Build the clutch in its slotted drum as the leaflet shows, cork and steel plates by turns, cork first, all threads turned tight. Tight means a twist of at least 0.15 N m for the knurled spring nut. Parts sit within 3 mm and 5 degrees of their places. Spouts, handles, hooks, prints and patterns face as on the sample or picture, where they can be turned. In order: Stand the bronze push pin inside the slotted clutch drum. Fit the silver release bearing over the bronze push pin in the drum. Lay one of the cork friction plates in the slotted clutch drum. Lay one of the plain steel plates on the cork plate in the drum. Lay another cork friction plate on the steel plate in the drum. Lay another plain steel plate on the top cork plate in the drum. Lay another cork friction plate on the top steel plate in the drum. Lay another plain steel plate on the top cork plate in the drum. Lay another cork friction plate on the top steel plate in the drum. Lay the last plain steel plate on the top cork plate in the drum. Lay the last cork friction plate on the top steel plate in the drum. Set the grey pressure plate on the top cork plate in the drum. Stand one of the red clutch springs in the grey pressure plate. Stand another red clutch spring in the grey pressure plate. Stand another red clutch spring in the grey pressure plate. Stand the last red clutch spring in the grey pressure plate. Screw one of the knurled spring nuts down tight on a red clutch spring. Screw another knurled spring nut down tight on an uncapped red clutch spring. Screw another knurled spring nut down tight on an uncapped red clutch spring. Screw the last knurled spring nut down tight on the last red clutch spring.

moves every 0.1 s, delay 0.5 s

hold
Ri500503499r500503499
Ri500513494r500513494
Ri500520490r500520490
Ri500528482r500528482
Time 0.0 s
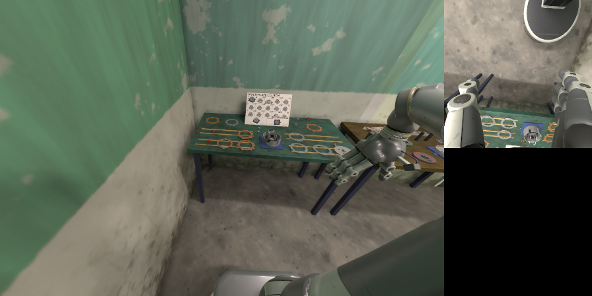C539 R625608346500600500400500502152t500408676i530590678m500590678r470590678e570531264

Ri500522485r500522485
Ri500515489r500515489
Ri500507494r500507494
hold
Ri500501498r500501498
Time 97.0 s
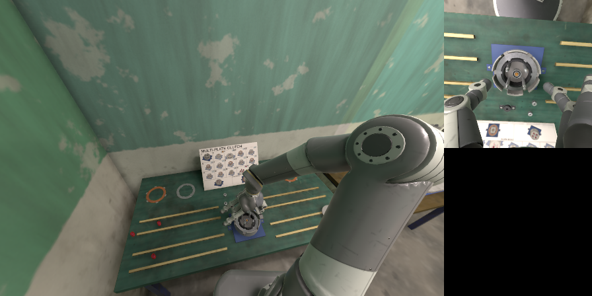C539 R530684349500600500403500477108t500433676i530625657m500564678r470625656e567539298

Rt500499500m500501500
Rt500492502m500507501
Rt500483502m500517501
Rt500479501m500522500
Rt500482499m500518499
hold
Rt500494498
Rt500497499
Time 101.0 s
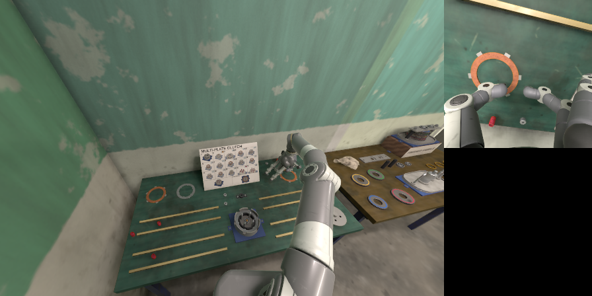C539 R605702435500600499406499465031t500469659i530620661m500524659r470623658e585608342

Ri500503497
hold
Ri500503497
Ri500504497
R500504500
R500511500500499500500
R500517500i500505496
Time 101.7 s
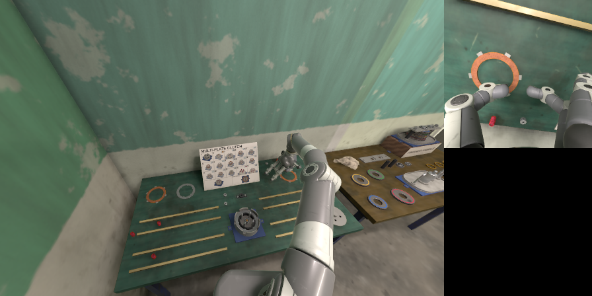C539 R605702435500600500406500465032t500471658i530617663m500526660r470625657e585607342

R500521500i500505496
R500520500i500504496
R500516500
R500510500i500503497
R500507500501500500500i500503497
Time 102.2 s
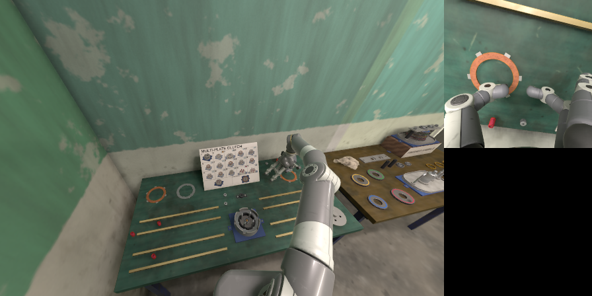C539 R605705435500600499407500464032t500471658i530620661m500526660r470625657e585610342

R500504500
hold
hold
Rt500504500m500496500
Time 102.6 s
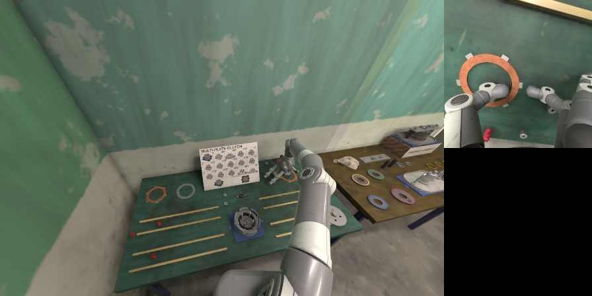C539 R605712435500600499407500464032t500471658i530621660m500526660r470625657e585614343

Rt500505500
R500500500t500505500m500496500
Rt500504500m500496500
Rt500503500m500496500
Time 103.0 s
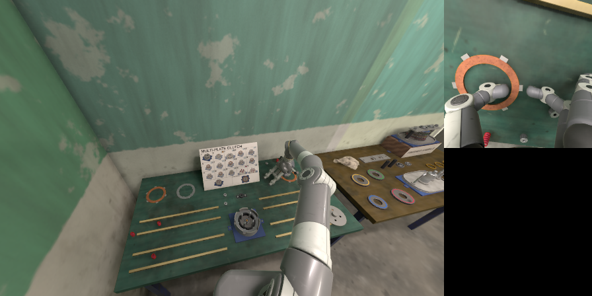C539 R605714435500600500407500464032t500471658i530621661m500526660r470625657e585615343

Rt500503500m500496501
Rt500503500m500496501
Rt500504500m500495500
Rt500504500m500495500
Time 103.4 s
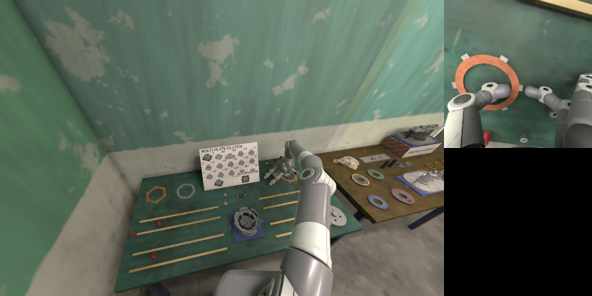C539 R605714435500600500407500464023t500476658i530621661m500522660r470625657e585615343

Rt500499500m500499500
Rt500501499i500503497m500496498r500498501
Rt500503497i500500499m500494496r500494505
Rt500504497i500496503m500493496r500493506
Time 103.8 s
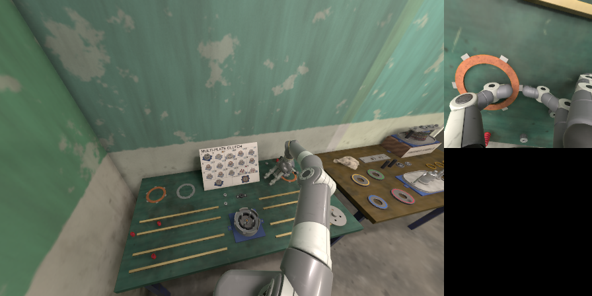C539 R605714435500600500407500464016t500478658i530621661m500518660r470625657e585615343

Rt500506497i500494505m500491496r500492506
R500500500i500493505r500492506
R501497500i500493505r500492506
R501491500i500493505r500492505
R501481500i500492505r500492505
R498472499i500493505r500492505
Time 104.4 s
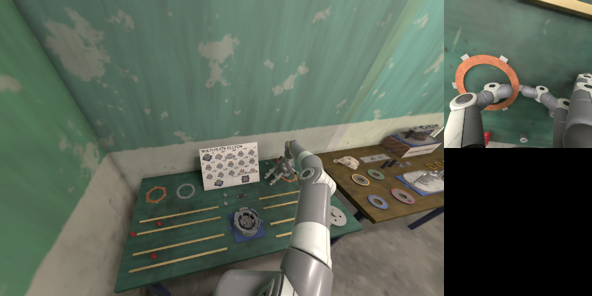C539 R605714435500600500407500464014t500479658i530618663m500516660r470620661e585615343

R490466492i500494504r500492505
R479468482500501500500i500495503r500492505e511455483
R470477474500502500500i500501499r500492504e511454478
R464487469i500501499e507458479
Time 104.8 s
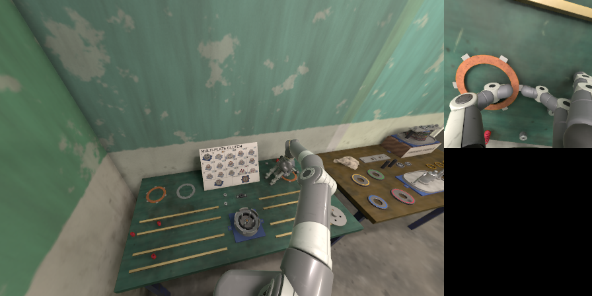C539 R605712435499600500407499464014t500479658i530612668m500516660r470611667e585613342

R462492467499502500500i500499500r500496502e503462481
R461492467e500466482
R461493466499502500500i500496502r500498501
R460493466i500495502
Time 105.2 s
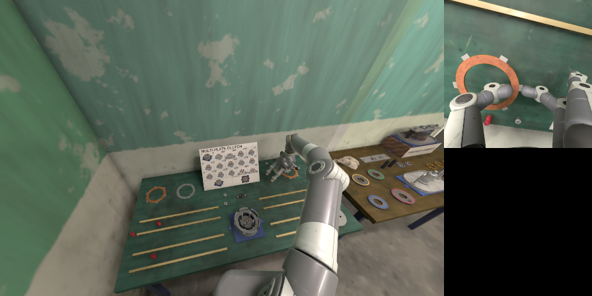C539 R600699431500600501406500465014t500479658i530604673m500516660r470602673e588598338

R460492466499501501500
R461492466499502501500i500496502
R461492467i500496502
R461492467500502500500
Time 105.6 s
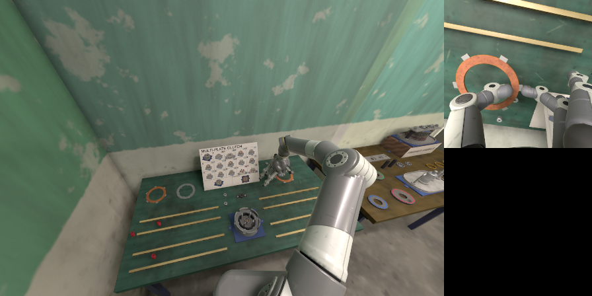C539 R584694417501600501405501467014t500479658i530603673m500516660r470596676e590581329

R461492467e488479488
R461492466499502500500
R462493467
R461493467499502501500
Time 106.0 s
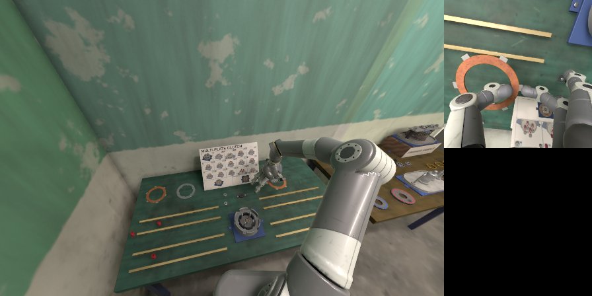C539 R567691402501600501405501470014t500479658i530598675m500516660r470595676e586567322

R461493466
R463494465500501500500
R464496463500502500500
R465499462499502500500
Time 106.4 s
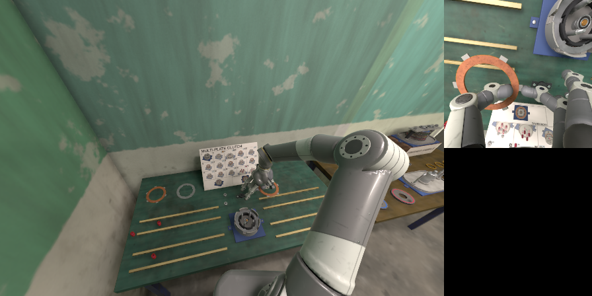C539 R550688387502600501404502473014t500479658i530595676m500516660r470595676e580557316

R469502462e486490493
R475504464499501501500
R482506468500502501500
R488507474
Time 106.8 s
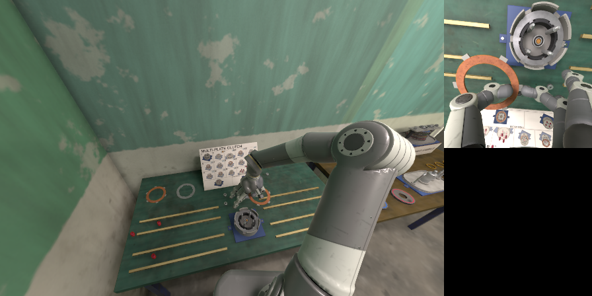C539 R533685372502600501403502475014t500479658i530595676m500516660r470595676e571548311

R493505483
R496504490499500500500
R499502495
hold
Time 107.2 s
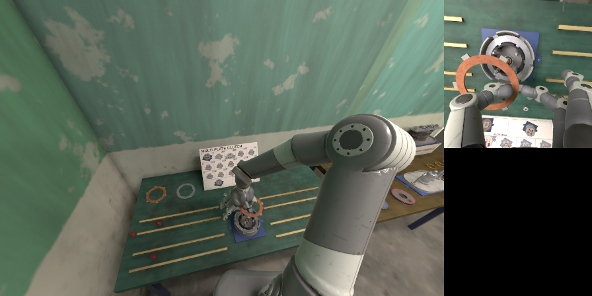C539 R520685355502600501403502477014t500479658i530595676m500516660r470595676e564543307

hold
R500500500
hold
hold
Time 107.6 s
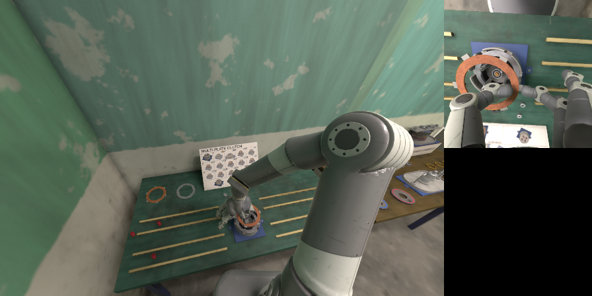C539 R516688347502600501402502479014t500479658i530595676m500516660r470595676e560541306

hold
R500507500
R500515500500501501500
R500518500
R500517500
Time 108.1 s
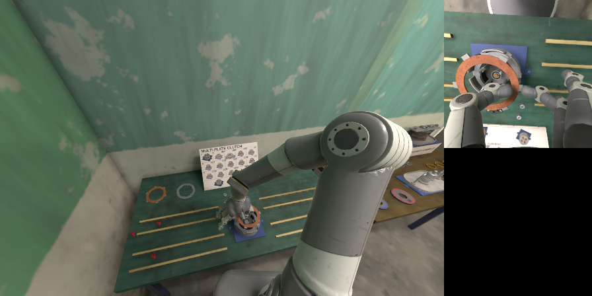C539 R516688346502600500402502479014t500479658i530595676m500516660r470595676e560541306

R500513500
R500509500500500501500
R500507500
R501506500499500501500
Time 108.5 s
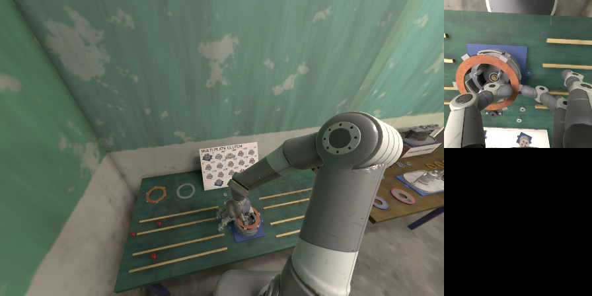C539 R516692346501600500402501480014t500479658i530595676m500516660r470595676e560543309

R500505500
R500505500500500501500
hold
hold
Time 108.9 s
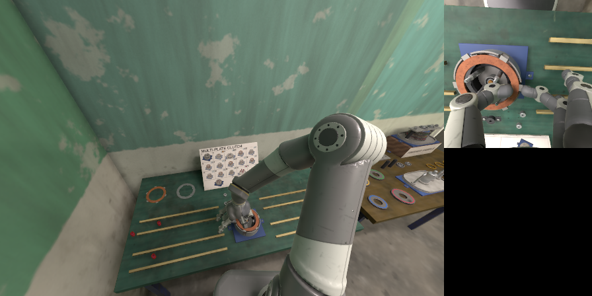C539 R516698346500600500402500480014t500479658i530595676m500516660r470595676e560546314

hold
Rt500503498m500496498
Rt500500499m500499500
Rt500498500m500502500
